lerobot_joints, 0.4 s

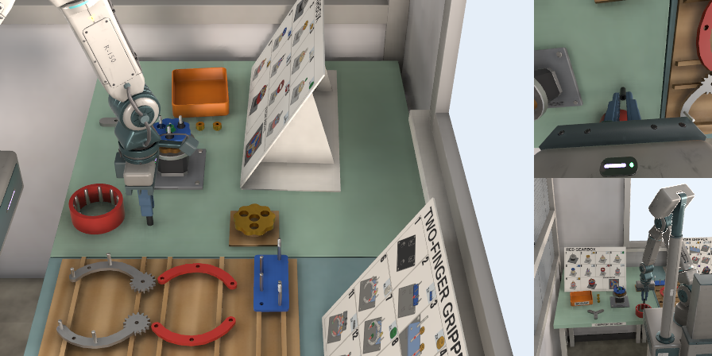R joints -26 34 1 130 -1 16 28, 399 173 38, 1 0 -100, 1 -100 0, 11. Torso joints 497. Base. Camera 631 -1023 1104, -1 77 -64, 100 1 0
{"j1.pos": -26.4, "j2.pos": 33.8, "j3.pos": 0.6, "j4.pos": 129.6, "j5.pos": -1.2, "j6.pos": 16.1, "j7.pos": 27.6, "grip.pos": 10, "t1.pos": 497.2, "forward.pos": 0.0, "left.pos": 0.0, "turn_left.pos": 0.0}

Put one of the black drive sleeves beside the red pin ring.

{"j1.pos": -26.4, "j2.pos": 34.1, "j3.pos": 0.7, "j4.pos": 129.5, "j5.pos": -1.2, "j6.pos": 16.0, "j7.pos": 27.5, "grip.pos": 20, "t1.pos": 497.0, "forward.pos": 0.0, "left.pos": 0.1, "turn_left.pos": 0.0}
